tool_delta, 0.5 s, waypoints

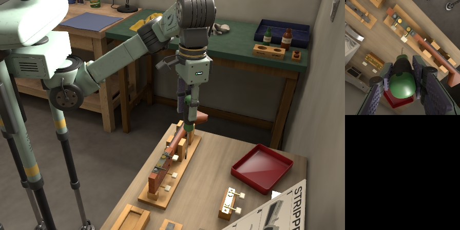R 54 427 648, 1 100 -2, -34 3 94, 33. Base. Camera 689, 1 57 82, 100 -3 0

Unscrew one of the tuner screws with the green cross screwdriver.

R542529477502500585491 B500500500
